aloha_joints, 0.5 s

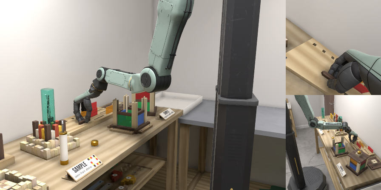R joints 38 11 81 15 -58 -26, 564 -296 19, 0 0 -100, 96 -28 0, 13, tips 20 39 149, 31 71 150, 8 71 150, -13 48 79. Torso joints 834. Base. Camera -4 1083 467, 19 -96 -21, -98 -19 1
[0.659, 0.195, 1.410, 0.262, -1.012, -0.449, 0.11, 0.020, 0.039, 0.149, 0.031, 0.071, 0.150, 0.008, 0.071, 0.150, -0.013, 0.048, 0.079, 0.834, 0.000, 0.000, 0.000]

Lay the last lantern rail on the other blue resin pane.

[0.659, 0.195, 1.407, 0.263, -1.008, -0.450, 0.00, 0.021, 0.056, 0.144, 0.029, 0.061, 0.148, 0.008, 0.063, 0.146, -0.013, 0.048, 0.075, 0.834, 0.000, 0.000, 0.000]
